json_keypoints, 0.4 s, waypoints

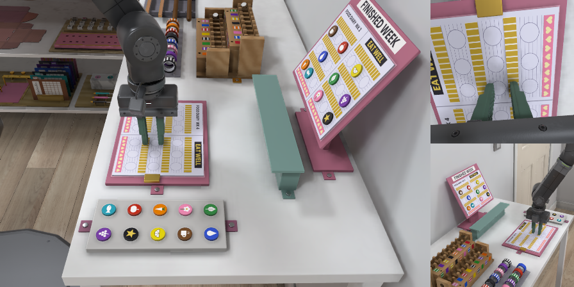R 491 6 25, 2 0 -100, -99 14 -2, 22. Camera 482 -629 564, 17 73 -66, 98 -18 5
{"arm": {"points": [488.5, 6.8, 144.9, 512.1, 3.4, 25.5, 470.6, 9.4, 24.5]}}

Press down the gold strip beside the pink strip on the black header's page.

{"arm": {"points": [485.8, -7.8, 150.5, 509.4, -11.1, 31.1, 467.9, -5.0, 30.1]}}
